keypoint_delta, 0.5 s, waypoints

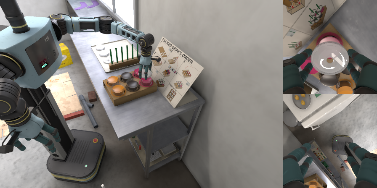R -328 510 284, 0 100 0, -100 0 5, 84, tips 18 -50 132, 19 50 131, -19 50 131, -19 -50 131. L 33 668 876, 0 100 0, -30 0 -95, 77, tips 19 46 131, 19 -46 131, -19 -48 131, -19 48 131. Base. Camera 1698, 1 70 71, 100 -1 0

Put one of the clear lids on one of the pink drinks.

R500500500496500501505500501i500500500m500500500r500500500 L508532497506501514498501484t500497500i500504500m500505501r500497500 B500500500
